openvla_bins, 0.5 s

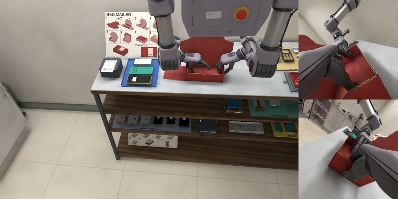R 435 -163 1443, -10 64 76, -98 -19 3, 10, tips 14 33 125, 21 58 125, 5 58 124, -12 43 53, -28 40 51. L 315 -176 1467, 57 63 53, -81 32 49, 55, tips 16 0 124, 25 -97 126, 5 -43 75, -11 -40 66, -27 -38 60. Base. Camera 987, -9 -70 -71

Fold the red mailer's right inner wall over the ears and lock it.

128 128 128 128 128 128 32 129 127 128 128 130 128 128 130 128 128 128 128 128 128 128 128 128 128 128 128 128 185 128 128 128 128 128 128 128 128 128 128 128 128 128 128 128 128 128 128
